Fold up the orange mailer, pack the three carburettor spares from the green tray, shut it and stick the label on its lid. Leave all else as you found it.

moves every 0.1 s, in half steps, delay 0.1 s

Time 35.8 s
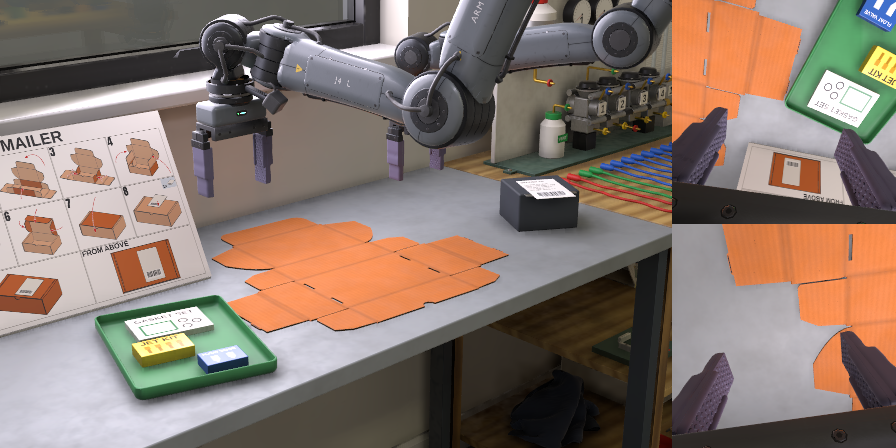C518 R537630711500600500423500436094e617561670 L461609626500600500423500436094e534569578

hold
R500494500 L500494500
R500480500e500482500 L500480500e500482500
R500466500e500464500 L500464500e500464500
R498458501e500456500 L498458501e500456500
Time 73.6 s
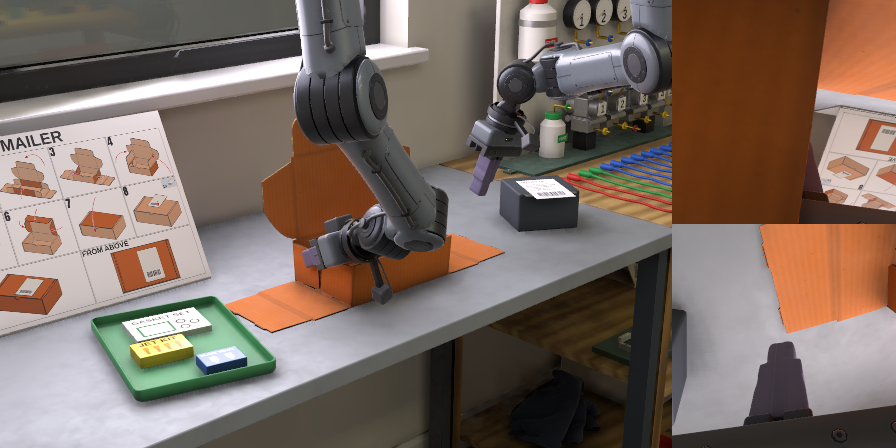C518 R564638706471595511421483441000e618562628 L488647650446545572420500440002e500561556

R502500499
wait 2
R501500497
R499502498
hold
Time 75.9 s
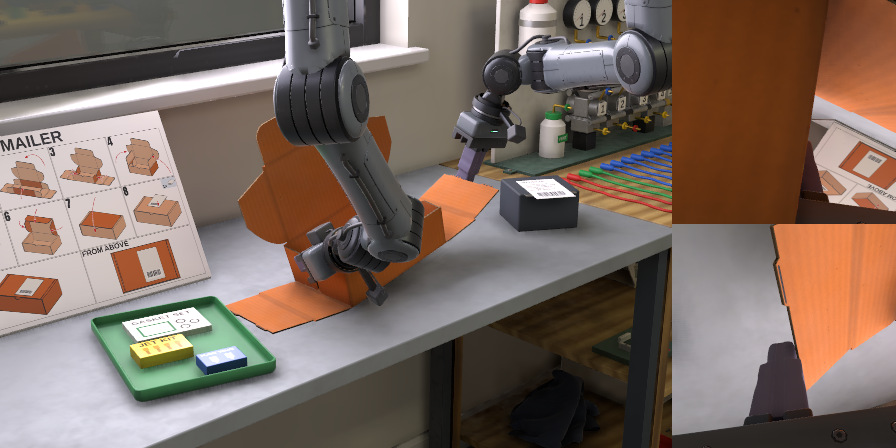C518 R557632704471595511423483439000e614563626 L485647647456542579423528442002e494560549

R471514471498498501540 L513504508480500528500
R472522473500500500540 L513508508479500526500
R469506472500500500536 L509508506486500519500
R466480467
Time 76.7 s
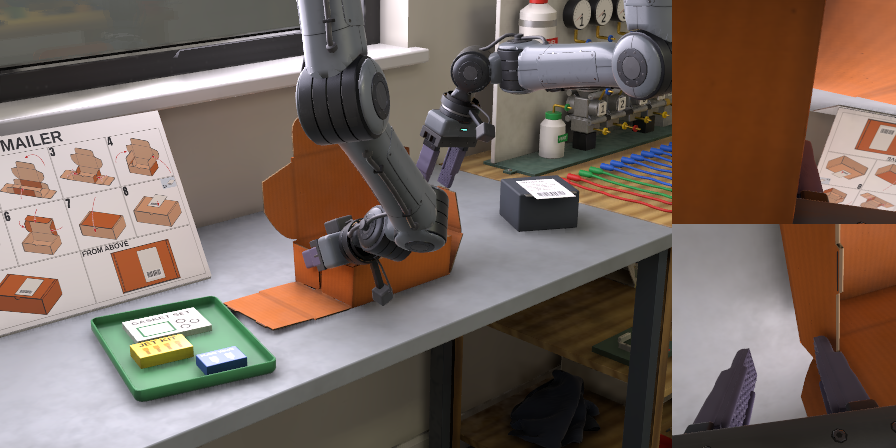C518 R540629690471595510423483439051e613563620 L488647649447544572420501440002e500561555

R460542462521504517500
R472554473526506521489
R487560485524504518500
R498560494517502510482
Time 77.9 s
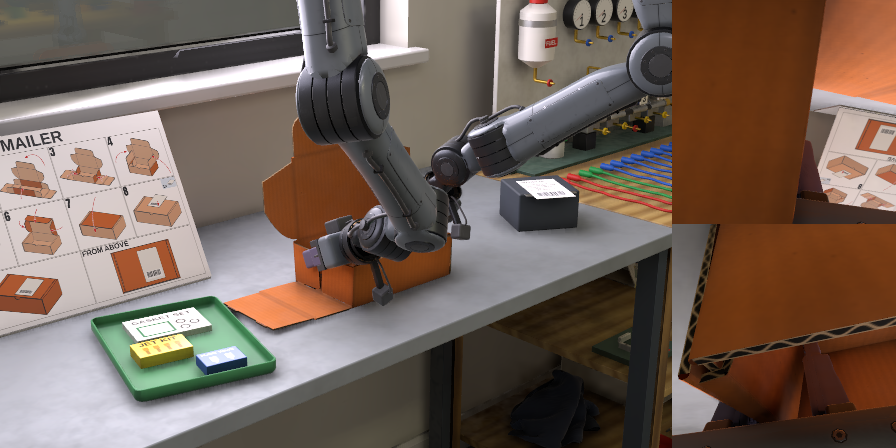C518 R529656681464584540422496438034e617562624 L488647649447544572420501440002e501561555

R505500504502500496473
R509500506504500492500
R510500508
R511500509
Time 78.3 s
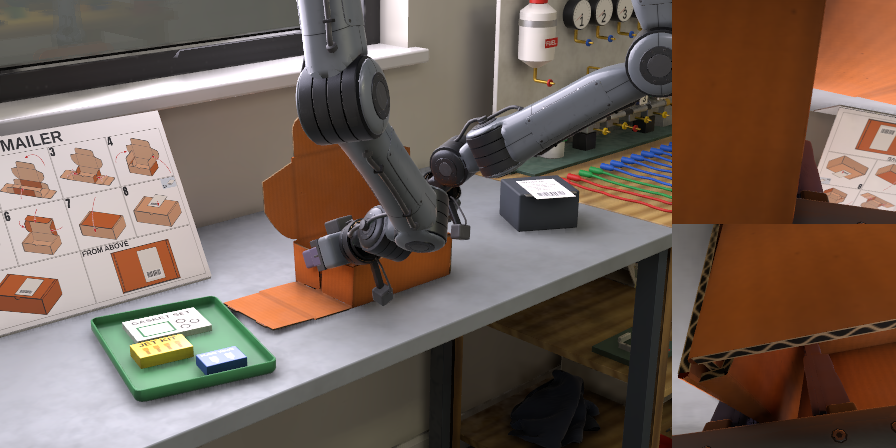C518 R529656681466585541422499437035e617563624 L488647649447544572420501440002e501561555

R512498511
R504496502
L498508497499500503500
hold
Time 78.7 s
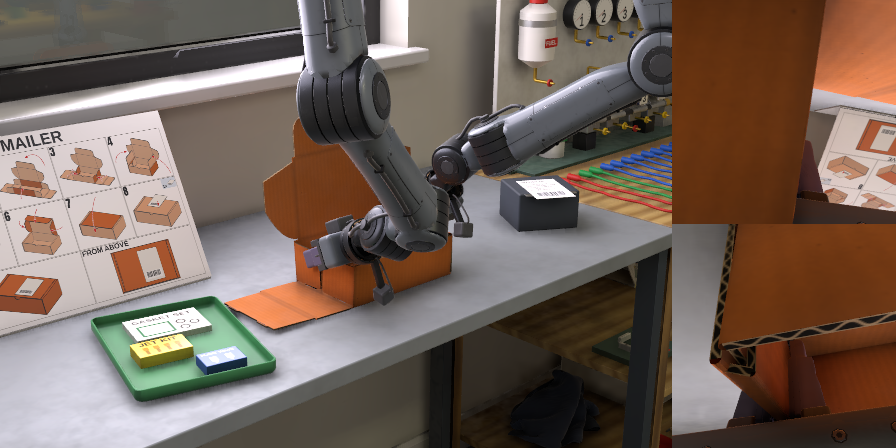C518 R531655683467585541422500438013e618562624 L488647649447544572420501440002e501561555

hold
R500510500500500500505
R500520500
R502524499
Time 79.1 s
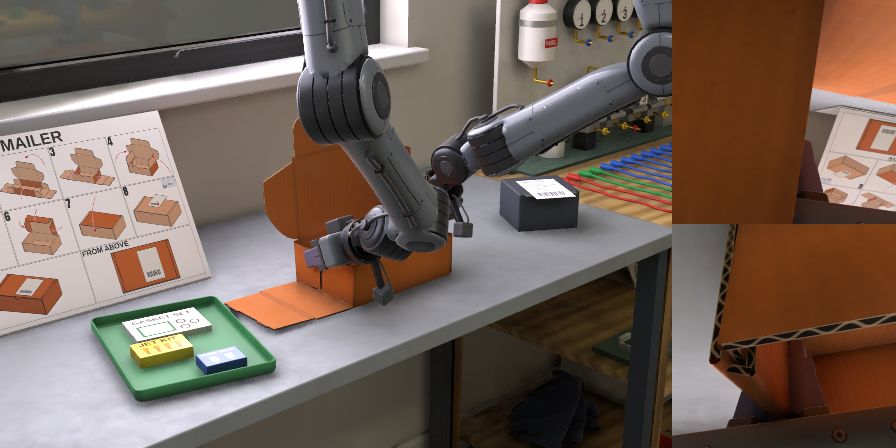C518 R531656683467585541422500437013e617562624 L488647649446544572420500440002e501561555

R502530499
R502530499
hold
hold
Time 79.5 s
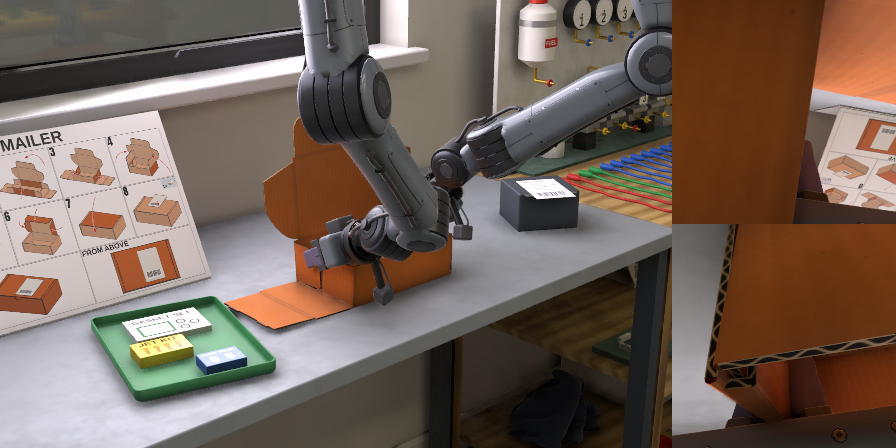C518 R531657683467585541422500437014e617562625 L488647649446544572420500440002e501561555

hold
hold
hold
R502518499500500500490 L498508497492500496524
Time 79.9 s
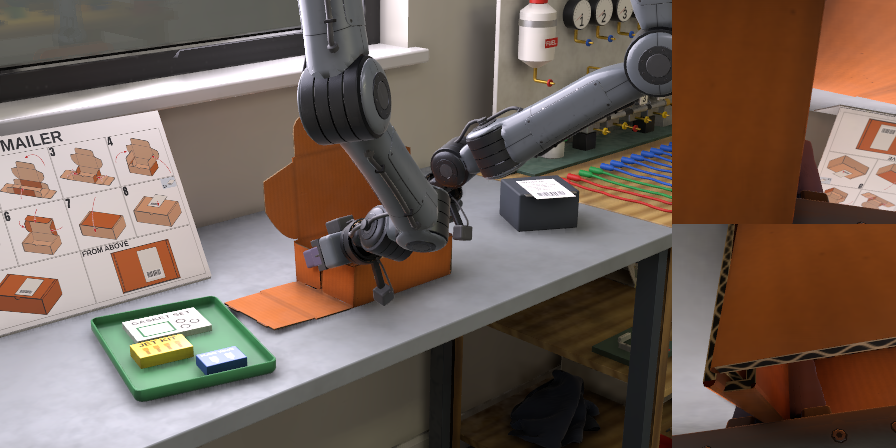C518 R531657683467585541422500437013e617563625 L488647649446544572420500440002e501561555

R502512499 L498508497485500488500
R502508499 L498506497481500486500
R502502499 L499500498481500486500
L500498500489500491500
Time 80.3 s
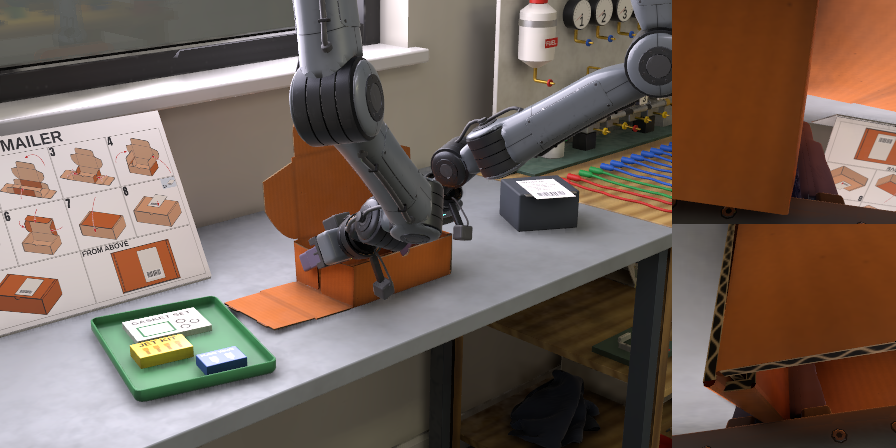C518 R531657683467585541422500437013e617563625 L488648649450554568420500440023e498561552

L502496499
L504476495e488496486
L504456488499500498474
L496454479496500493500
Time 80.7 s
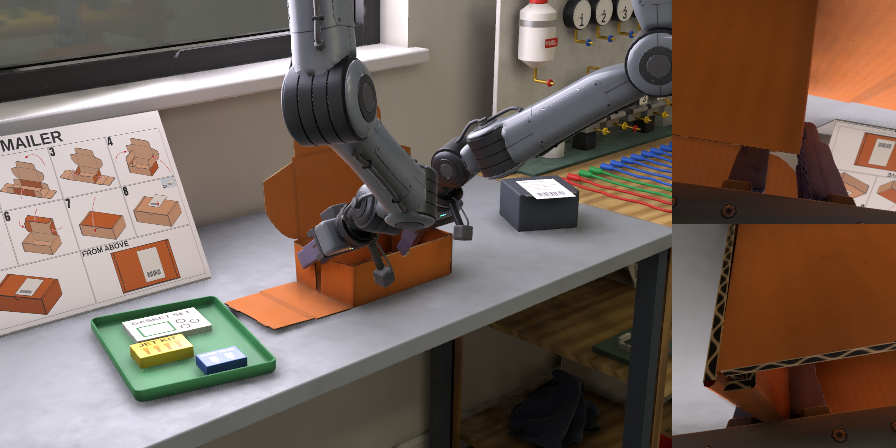C518 R531657683467585541422500438013e617563625 L489645648452559565420500440026e496560549

L483460471488500486500
L461474459481500475500
L443486451474502465500
L433490446472502461500
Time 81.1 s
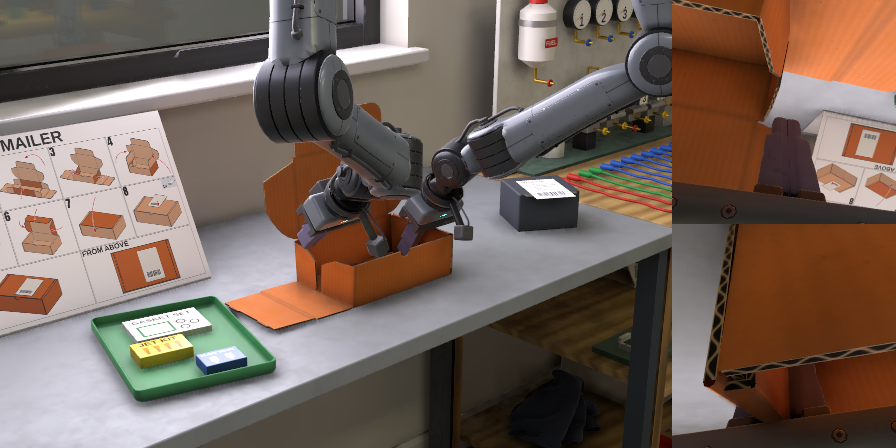C518 R531657683467585541422500438013e617563625 L485636642459570559420504440000e487556538

L434492448472502461500e392450454
L433500451475502466500e402452469
L429508456477502472500
L433514461481502475500
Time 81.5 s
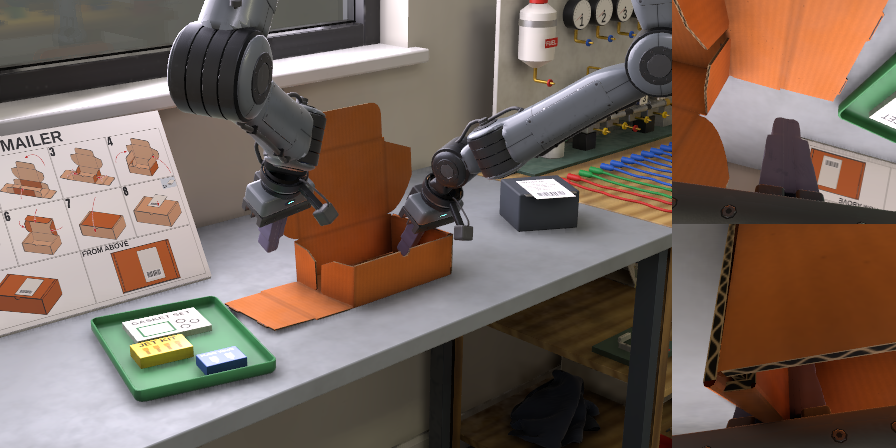C518 R531657683467585541422500437013e617563625 L470635631482589543422513439000e465546528

L439516466484502480500
L453516474487502485500
L477510487
hold
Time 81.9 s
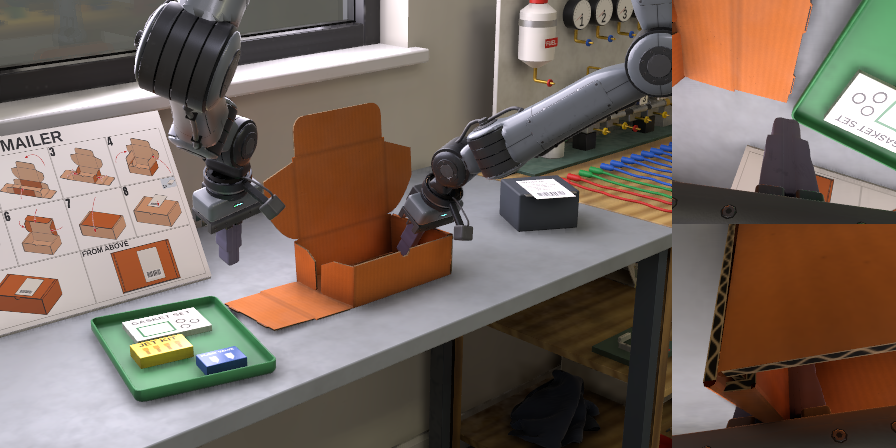C518 R531657683467585541422500437013e617563625 L457637624496595531423517439000e459543528

hold
R500502500
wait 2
L499500503
L501500504
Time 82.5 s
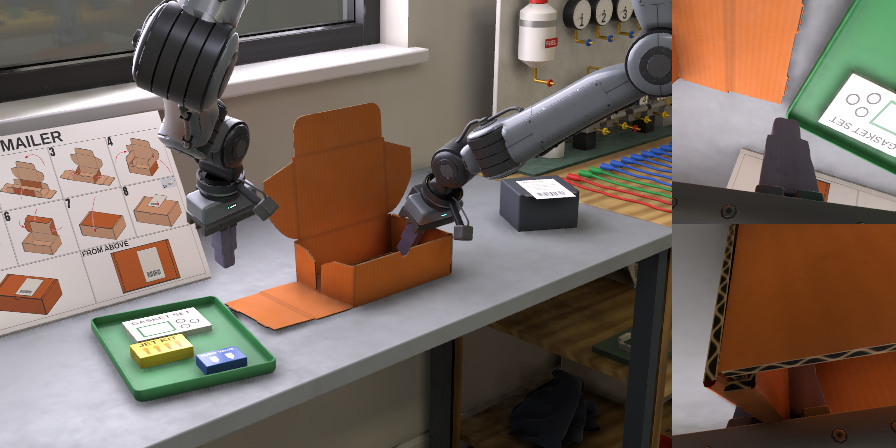C518 R531657683467585541422500437013e617563625 L456638623497595531423517439000e458543528

L501500504
hold
hold
hold
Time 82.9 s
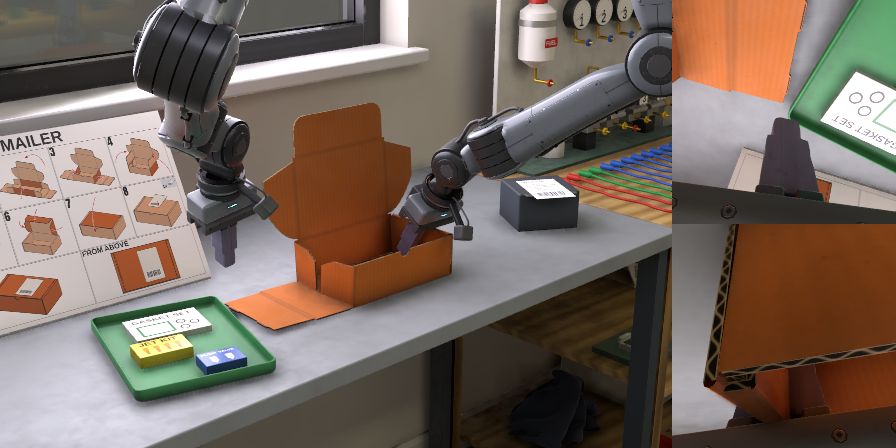C518 R531657683467585541422500437013e617563625 L456638624497595531423517439000e458543529

R501500502494500509500 L503502501
R501500502487500516500 L507502503
R502500503483500521500 L509502503
R501498502481500522500 L508502504
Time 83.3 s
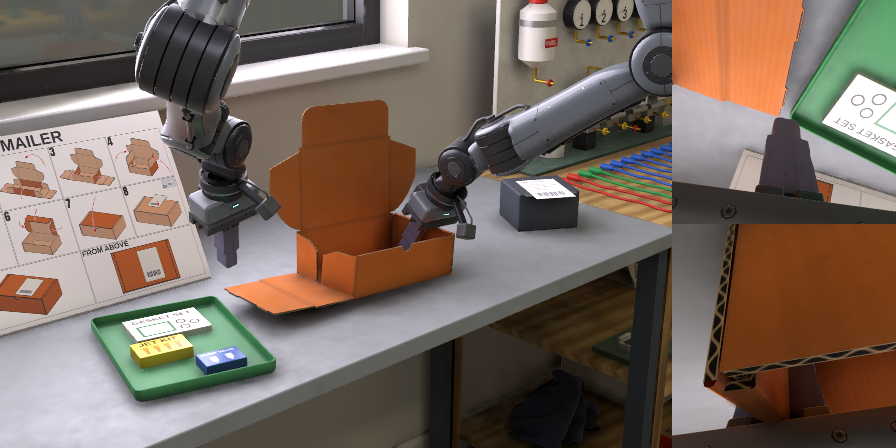C518 R531657683460585536422490438013e619562625 L457638624497595531423517439000e459544529

R503498501483500521500 L507502503
R504496502486500519500 L508502504
R501498502491500511500 L512500507
L516496513
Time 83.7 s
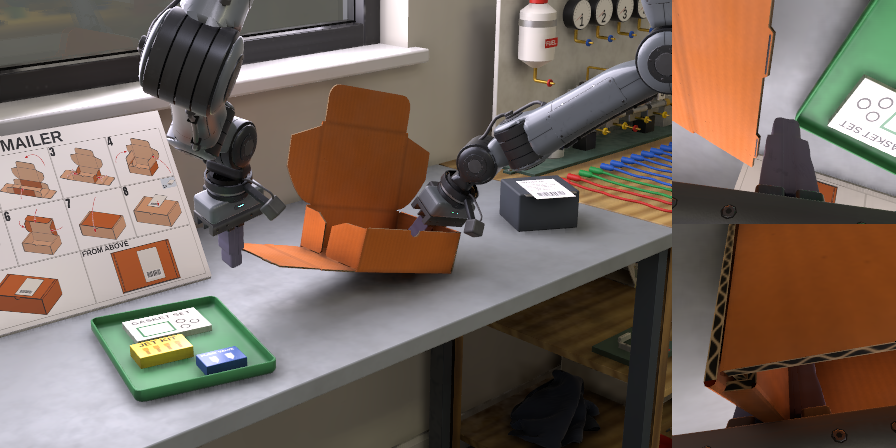C518 R532656683448581527425472440013e622562626 L459638625497595531423517439000e460544529

L517488515
R500498500 L517478515
R499498498502500499500 L519468514
R496498498505500497500 L520466515502500499540e499500503
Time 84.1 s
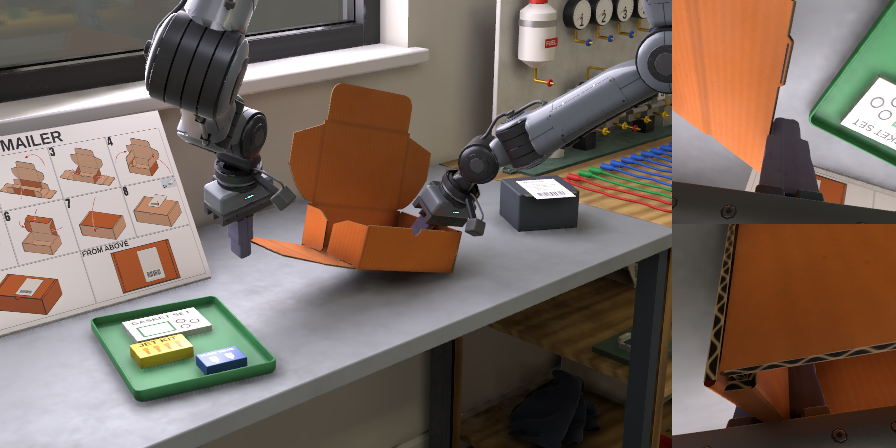C518 R532656684449582526425472440013e622562626 L463635628496595530423517438000e461546530

R492500496511500488500e493500497 L525482519502500499540
R491500494519500478500e485504496 L527502523500500500540
R492502496523500473500 L531516525499500498540
R495502496520500477500 L530516523499500498540
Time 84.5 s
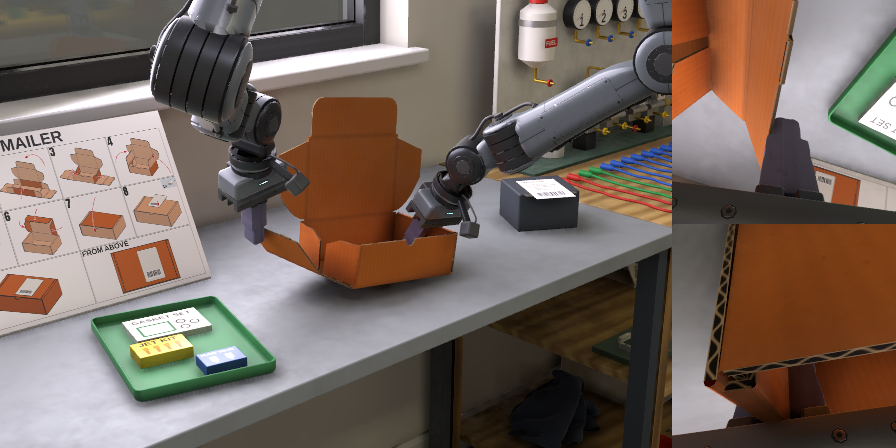C518 R531657683459584535422488438013e621562625 L468632632496595531423517438000e462547532

R498502497513500487500 L532494527500500500540
R498502497 L538474532500502500530
L553476544
L564490553503500501500
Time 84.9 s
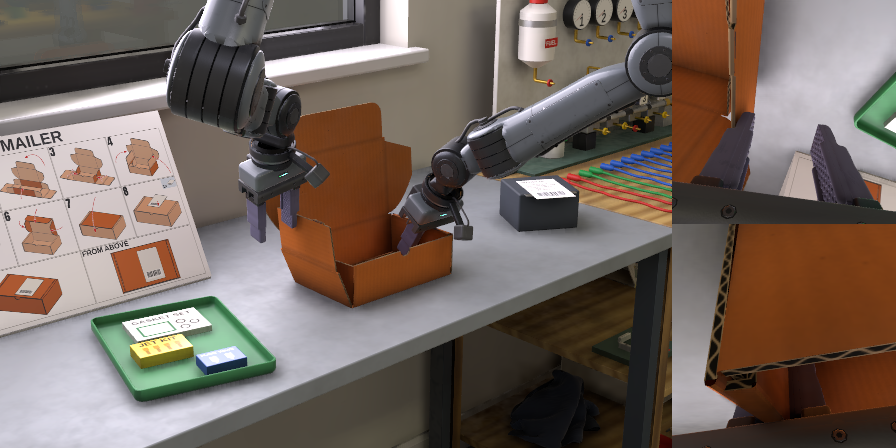C518 R531657683467585541422500438013e617563625 L476630639497595531423517439051e465551536

L561508551510498508500
L548526540516496513500
L534542525521494517500e463506556
L526554517523494520489e490512553
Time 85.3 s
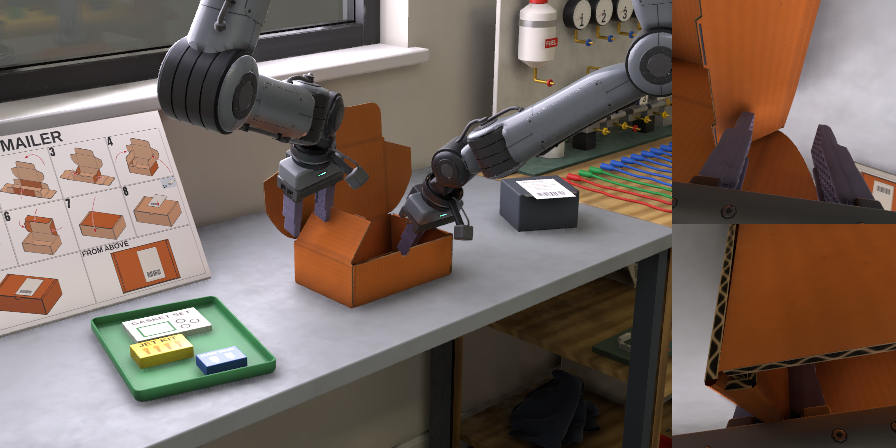C518 R531657683467585541422500437013e617563625 L488633649490592539423518438051e462554547

L513558508519496518500e515516540
L507558503513498513482e528516527
L500558500503500512500e531516525
L498556497493500514500e531518532
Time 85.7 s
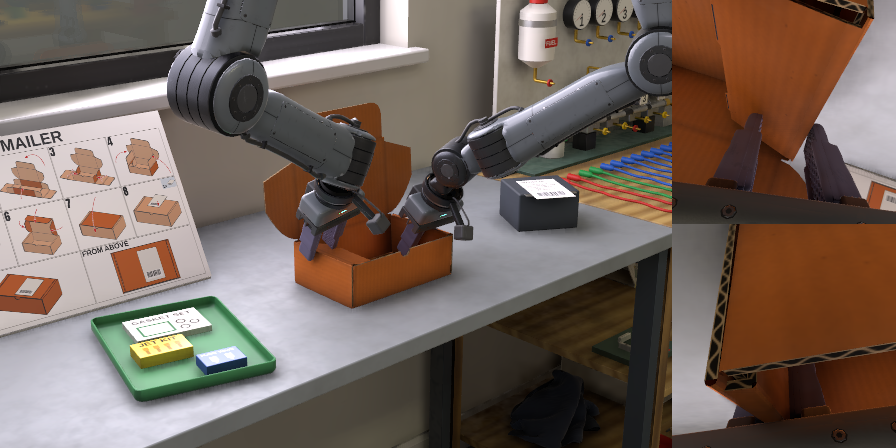C518 R531657683467585541422500437013e617562625 L491645651478584550423517438035e463557556

L498556497489500512500
L497550495489500512500
L495534496491500508500
L498512497495500503500
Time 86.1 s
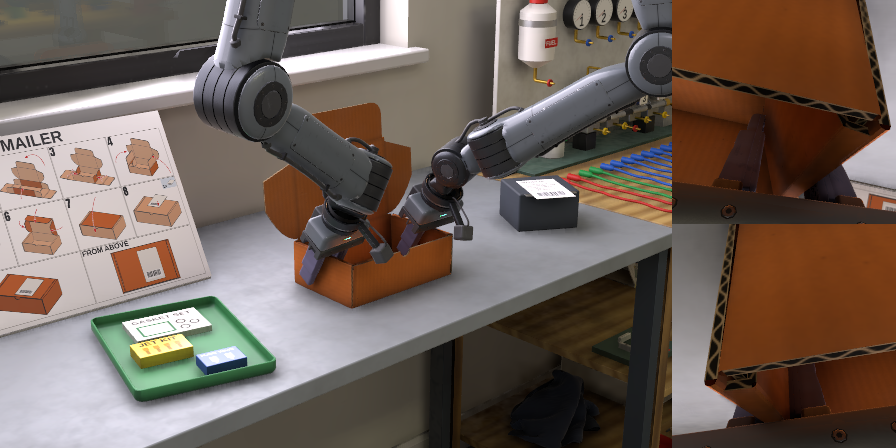C518 R531657683467585541422500437013e617563625 L491655651470584544422505438034e470561563

hold
hold
hold
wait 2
L499502498
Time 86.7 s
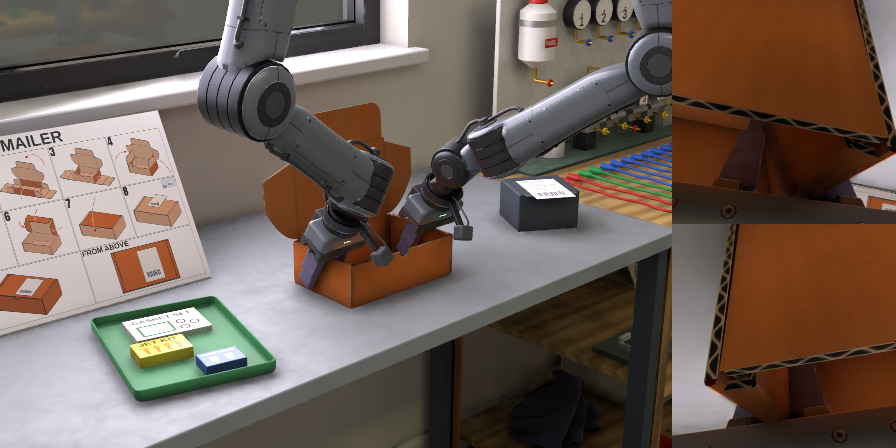C518 R531657683467585541422500437013e617563625 L491656651469585543422504438034e471561564

hold
L499500498
L499500498
hold
L499500498498500501473
L497500495496500505500
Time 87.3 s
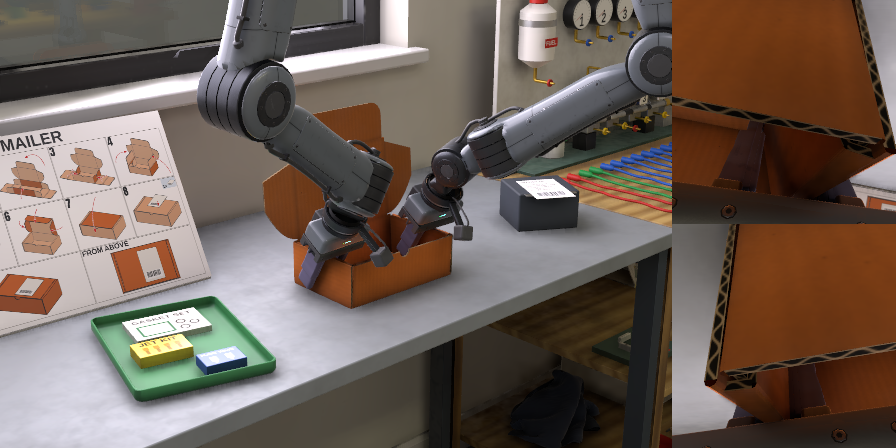C518 R531657683467585541422500437013e617563625 L490656650469585543422504438034e471561564

L494500494496500505500
L491500494498500504500
L490500492
L498500497
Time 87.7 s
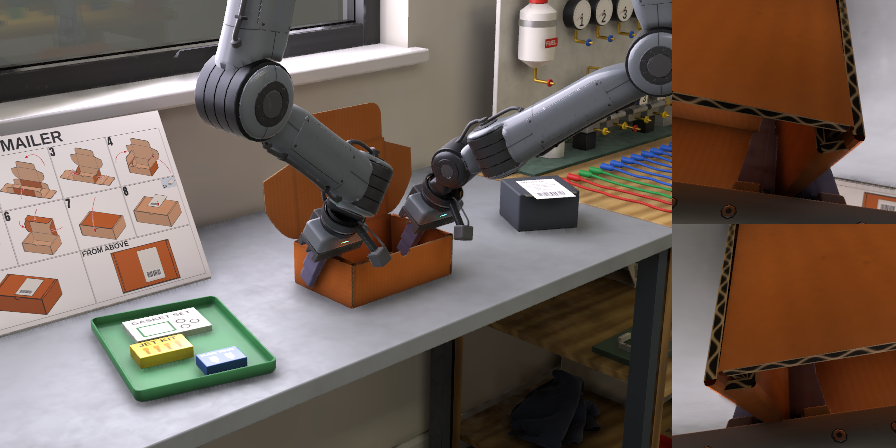C518 R531657683467585541422500437013e617563625 L489655649468585542422502437014e471561563

L500498500
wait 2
L501498502
hold
L503498501
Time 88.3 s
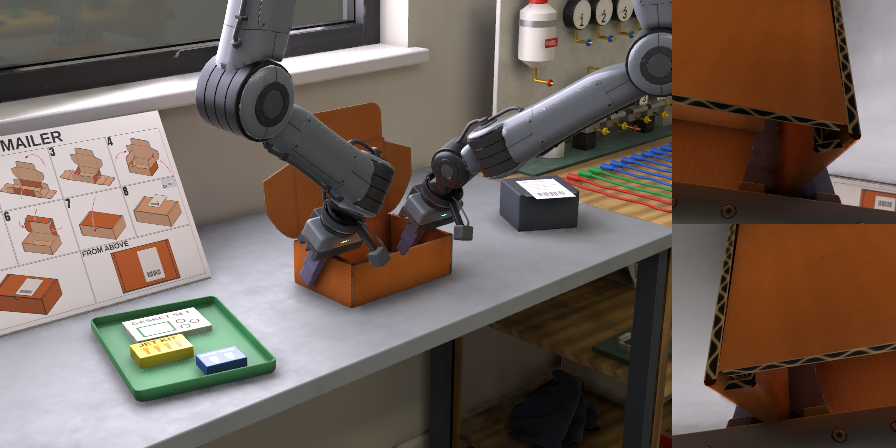C518 R531657683467585541422500438013e617563625 L489655649467585541422500437013e471561564

L504496502
hold
hold
hold
L503510501501500497505
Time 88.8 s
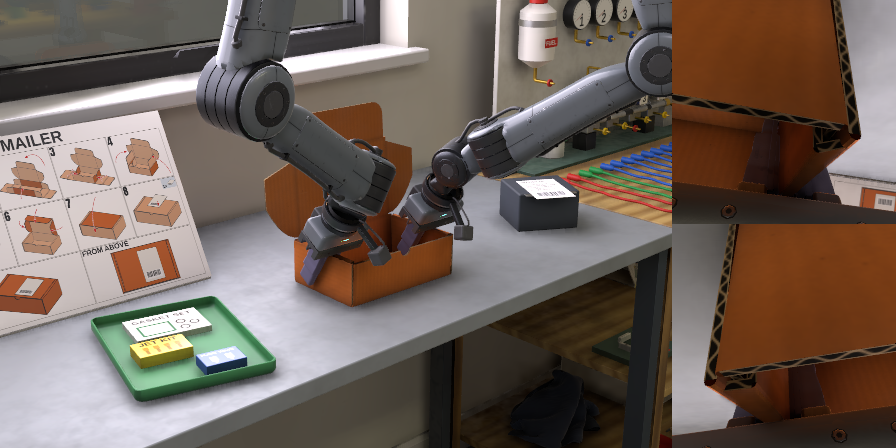C518 R531657683467585541422500438013e617563625 L489655649466585541422499437013e471561564

L503520501
L502522499
L502528499
L502528499
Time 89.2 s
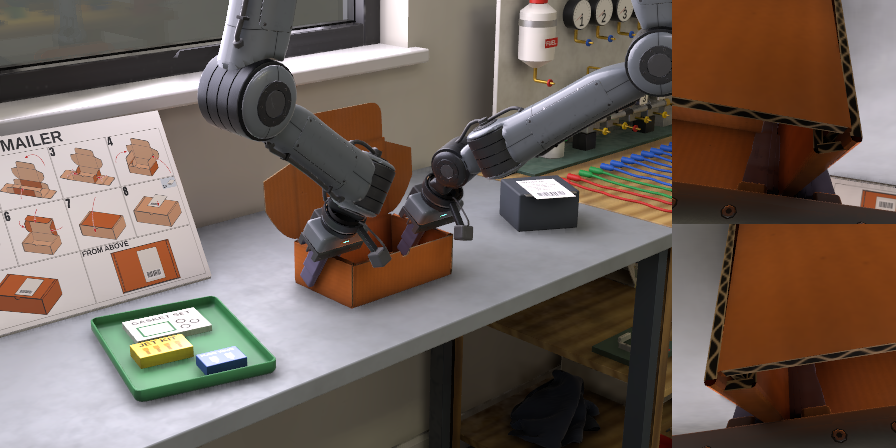C518 R531657683467585541422500438013e617562625 L489656649467585541422500437013e472561564

hold
L500520500501500502500
L500520500
hold
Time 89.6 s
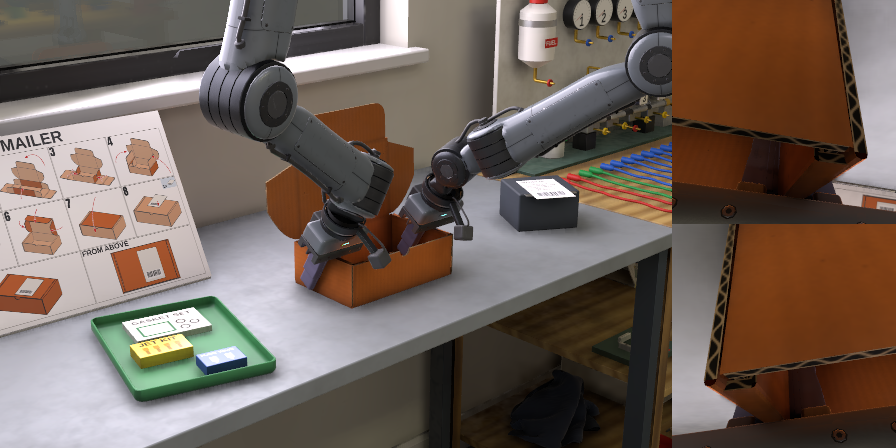C518 R531657683467585541422500438013e617563625 L489657649467585540422500437013e472561564

hold
L501514502501502502515
L501508502
L501502502
L503490501
L504464499
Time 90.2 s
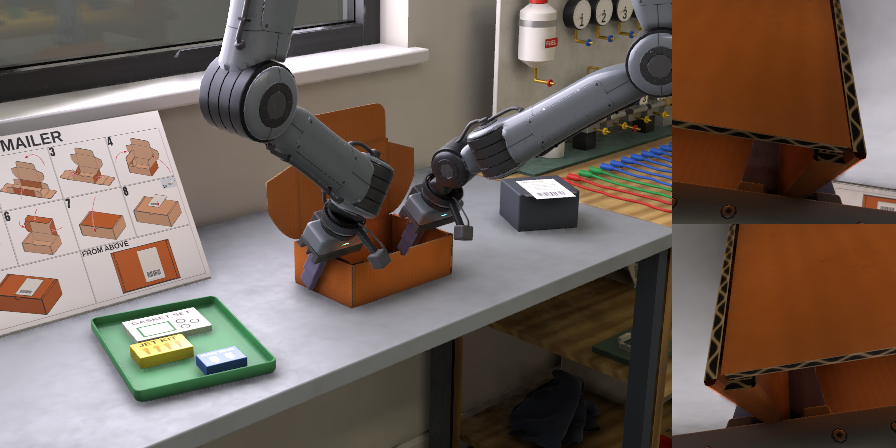C518 R531657683467585541422500438013e617563625 L489657649467586540422500438013e472561564

L501442494e472490487
L500424493501502502500e463488488
L496418491501506502472e458484487
L479430487501522504500
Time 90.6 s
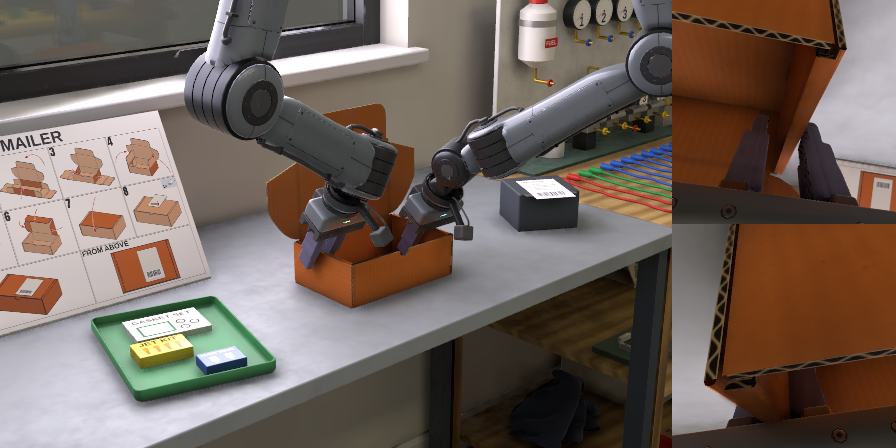C518 R531657683467585541422500438013e617563625 L490645649468585542421500438028e467560562

L458446485498538508500
L443456480499548510500
L442458481499554510500
L442460481499556510500
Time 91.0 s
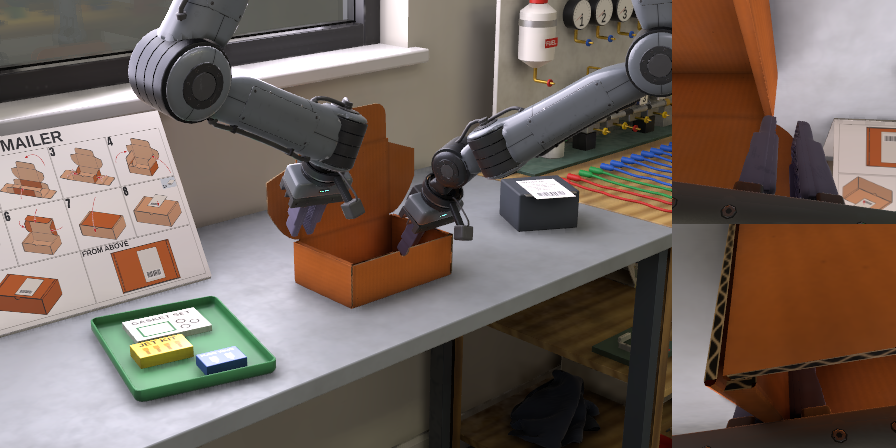C518 R531657683467585541422500438013e617563625 L482632646475584549408496460009e450551555

L445462489498550508500
L448476506499534506500
L457490526499518503500e463468513
L479496533500508500500
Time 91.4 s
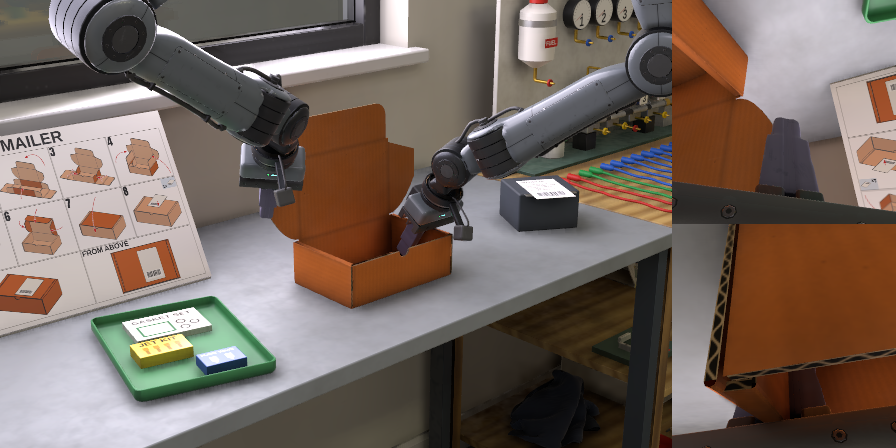C518 R531657682467585541422500437013e617563625 L470624644487583555401489494000e432535549

L498500530
L521502513
L529498497
L539498483
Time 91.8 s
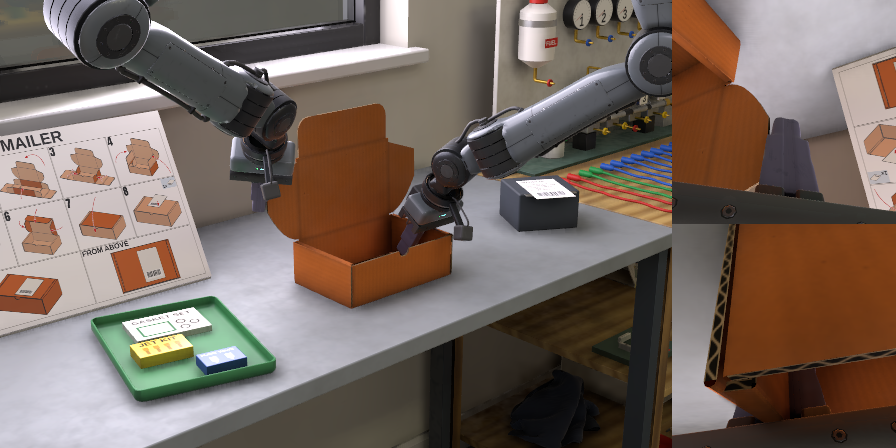C518 R531657683467585541422500438013e617563625 L469623650489583555401489498000e431536553

L547500480
L562502485
L570500496
L572500517
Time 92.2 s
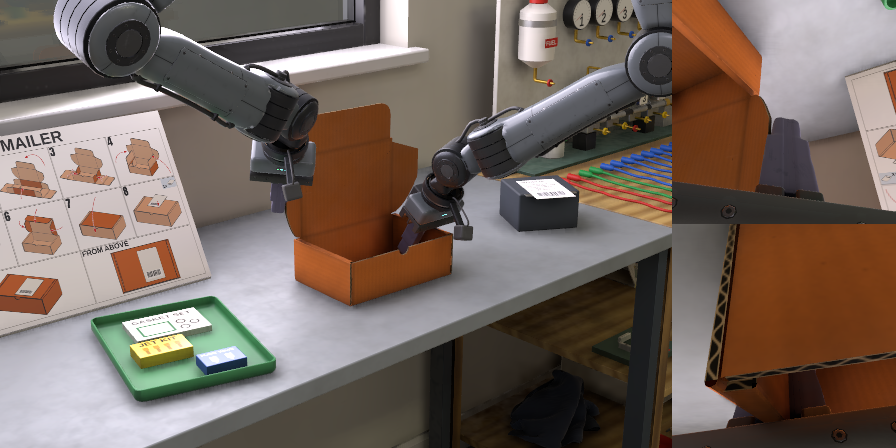C518 R531657683468585542421500439013e617563625 L478623645489583555401489498000e435539551

L564500531
L546500544
L528502546e524526539
L512502528
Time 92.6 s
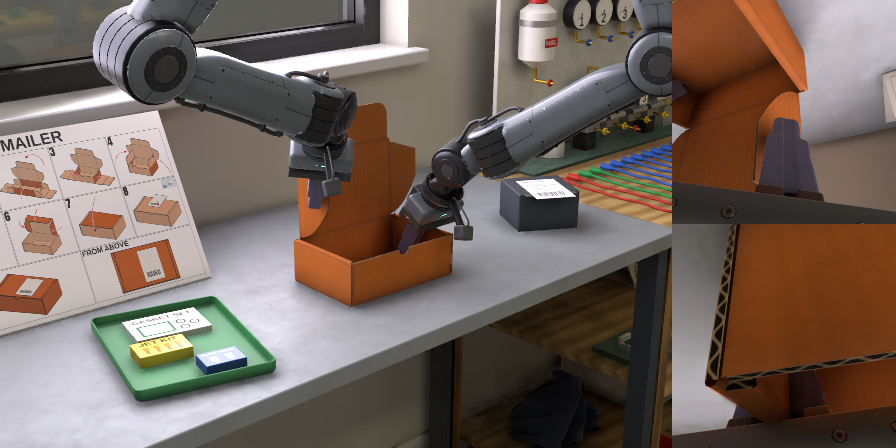C518 R531657683467585541422500438013e617563625 L491623651489583555401489498000e444548557

hold
L501500497
hold
hold
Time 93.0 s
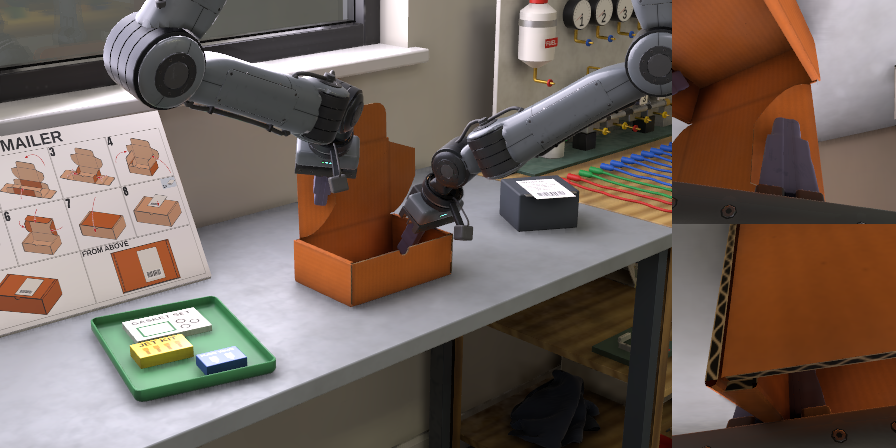C518 R531657683467585541422500438013e617563625 L493623655489583555401489498000e445549560

R499500498500500500515 L493500476
R500498500500500500517 L487500451
R501488497 L469500436
R502470499 L455500436500500500540
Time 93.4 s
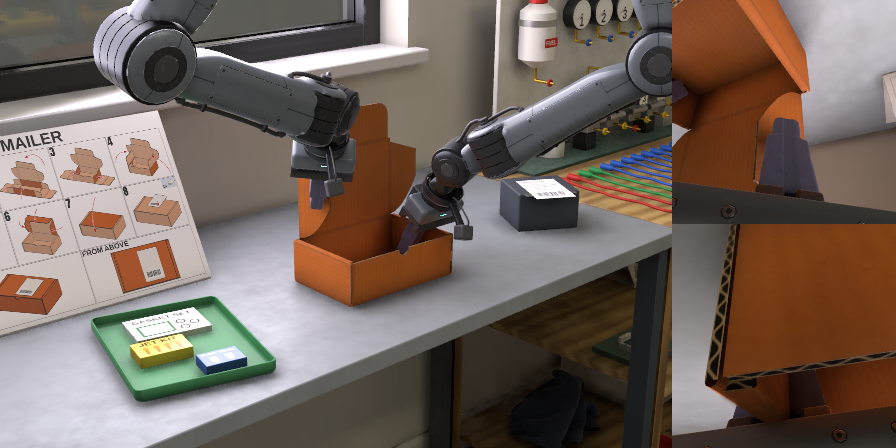C518 R531656683467585541422500438017e617563625 L491623648489583555401489498000e443547557

R503440498 L456502438494494499540
R507416496500500500480 L472504440485486496540
R522414497502498499500 L485508428476478492540
R533422499 L489512411467470491540
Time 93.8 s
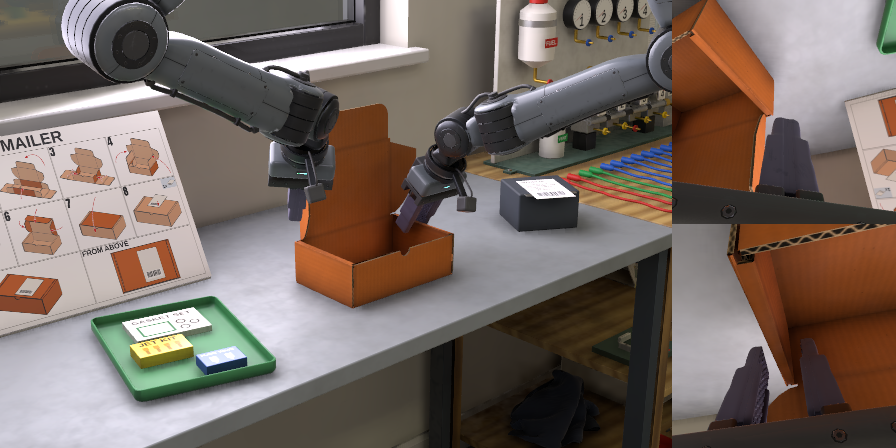C518 R532642682467585541422500437030e624561623 L482623634488587548401491491000e436539548

R552422502502496499500 L486516401466468489540e493474464
R567420506502492496500 L475518406471470488540
R570420515503490493484 L455524415477474491540
R567422525502490492500e572460517 L437528424486480493540
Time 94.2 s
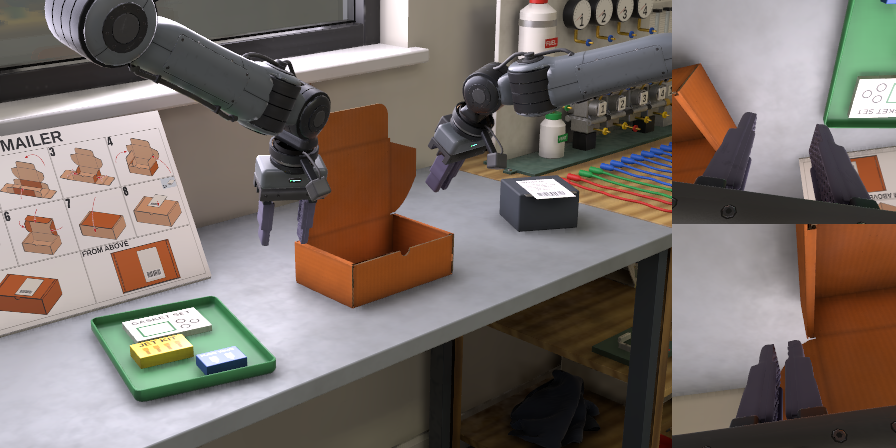C518 R545624682467585541425503434003e639556621 L477627613487596523405494471055e435533539

R555436528502490492500 L423530439494486494532
R538454525501490494500 L415530449501490497500
R521478513 L413530453503492498500
L414530454505492497500
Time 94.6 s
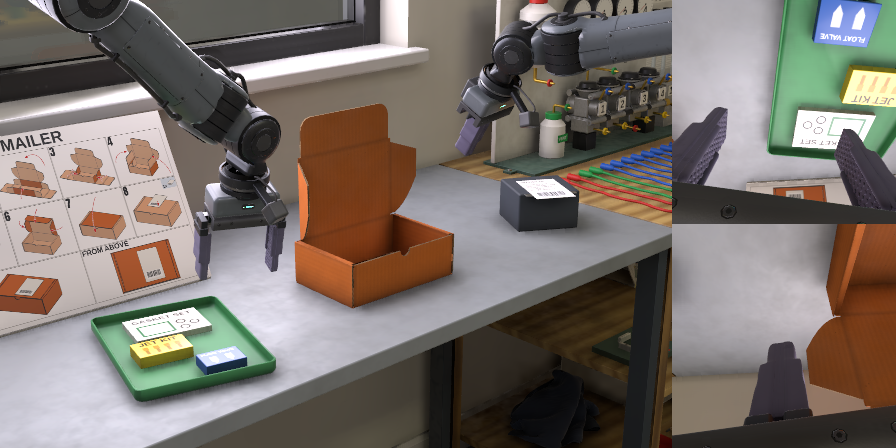C518 R555612688468586539430507429000e651548624 L460634600488597518408496461094e430522533

R500500500499500498500 L411532454505492497500
L415530456503492498500
L431524465503494498500
L449516474502496499500
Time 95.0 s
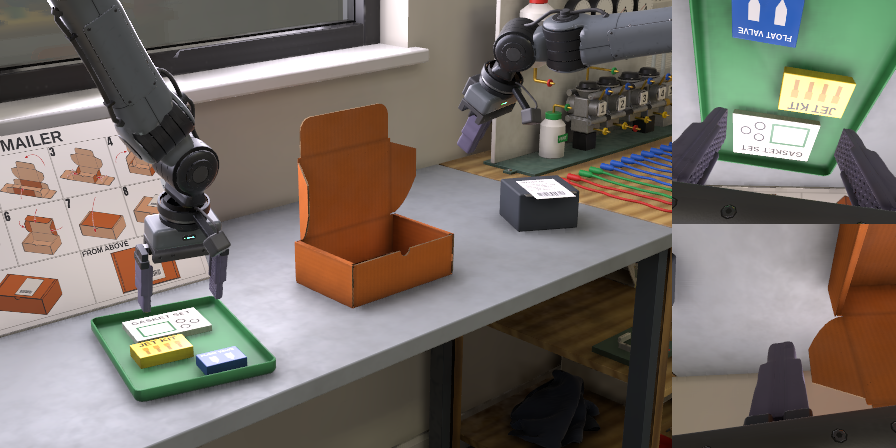C518 R556611688469587539430507429000e651548623 L441640591489597521410499456094e425513532

L473508485
L492504496500498500500
hold
hold
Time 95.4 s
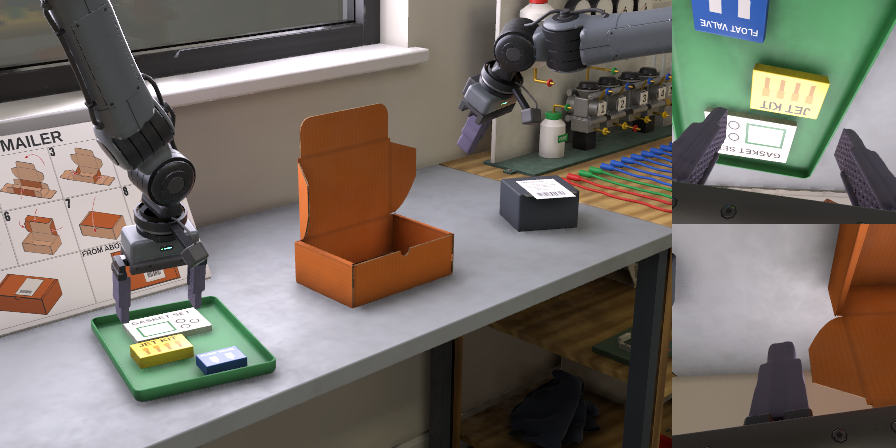C518 R556611688469587539430507429000e651548623 L436642588489597521411500454094e424512532

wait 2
R498500501
L502502499
R498500501
hold
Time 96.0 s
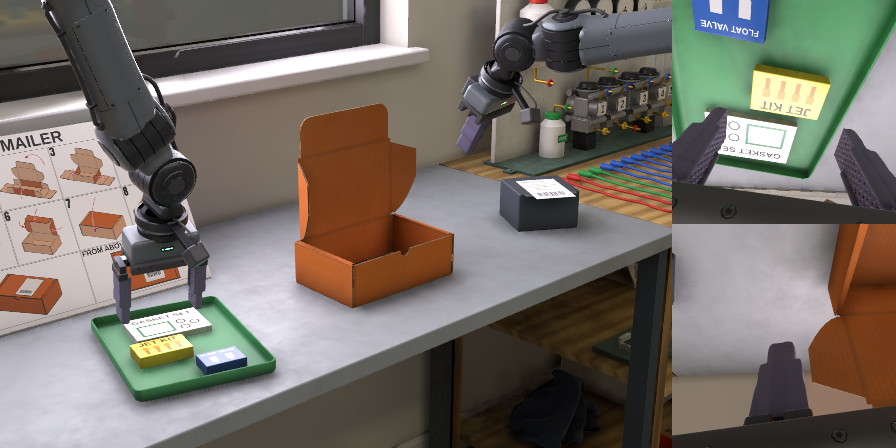C518 R555611688469587539430507429000e651548624 L436642588489597521411500454094e424512532

hold
L500518500
L499538498
L502548499
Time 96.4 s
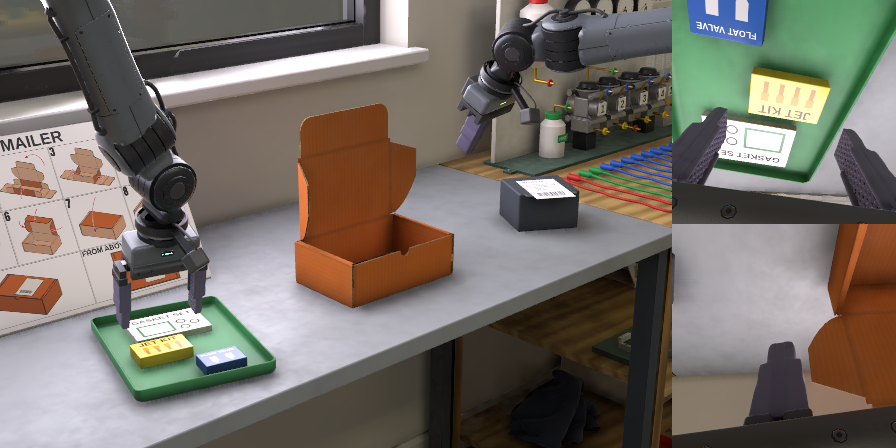C518 R555611688469587539430507429000e651548624 L436645588489597521411500454094e425513532

L500550500
L500544500
L500536500500500500497
L498520501
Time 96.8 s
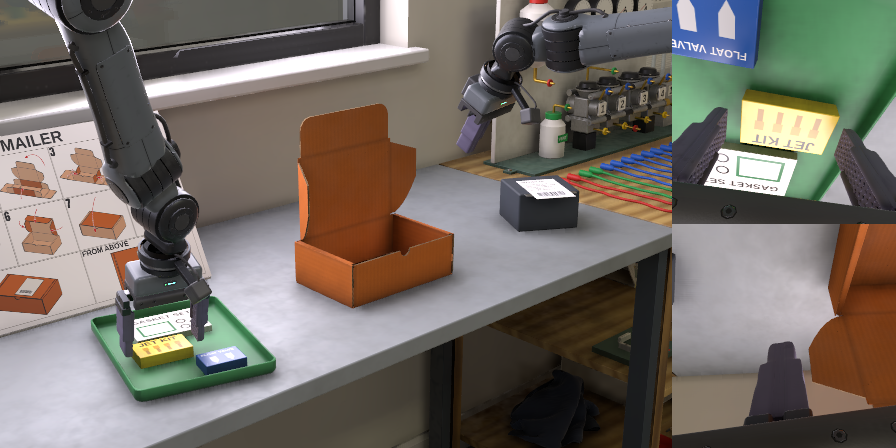C518 R555611688469587539430507429000e651548624 L436655588489597521411500454094e431523532

L500508500
L499504498
hold
L503502501500500500497
